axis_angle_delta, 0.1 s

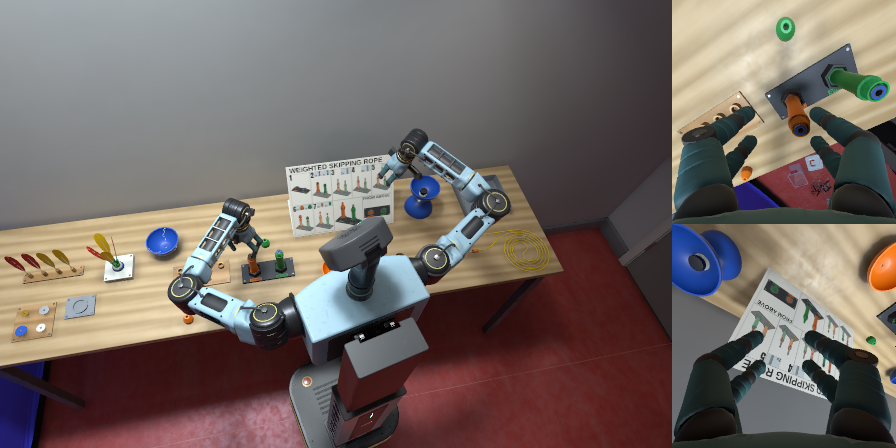R 492 -345 322, 24 10 -97, -39 92 -1, 42, tips 19 -29 131, 19 29 131, -19 29 131, -19 -29 131. L 493 209 160, -4 0 -100, -68 -73 3, 56, tips 19 34 131, 19 -38 131, -19 -39 131, -19 39 131. Base. Camera -336 275 1541, 49 -25 -84, -39 -92 4

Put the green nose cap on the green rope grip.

right position: 0.0 0.0 0.0; rotation: -0.69 0.72 0.07 0.1; gripper: 4.2; index: 0.0 0.0 0.0; middle: 0.0 0.0 0.0; ring: 0.0 0.0 0.0
left position: 1.9 -1.1 -1.2; rotation: 0.08 -0.02 1.00 25.6; gripper: 3.9; thumb: 0.0 -0.5 0.0; index: 0.0 1.2 0.0; middle: 0.0 1.2 0.0; ring: 0.0 -1.2 0.0
base: 0.0 0.0 0.0
